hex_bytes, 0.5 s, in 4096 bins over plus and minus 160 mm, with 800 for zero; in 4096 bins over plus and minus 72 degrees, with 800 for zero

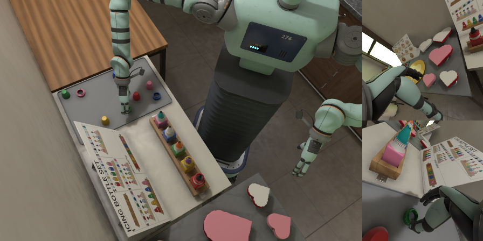R -165 1085 595, 0 100 0, -4 0 -100, 48, tips 12 9 104, 18 69 105, 4 70 105. L 459 892 298, 0 100 0, 31 0 95, 81, tips 13 10 103, 18 -89 104, 3 -90 105. Base. Camera 1137, 6 90 44, 100 -7 0

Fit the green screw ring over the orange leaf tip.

7DA7DD9578008008006528008008008008008008008008007FC7FE801800800800000800800800800800800800800800800800800
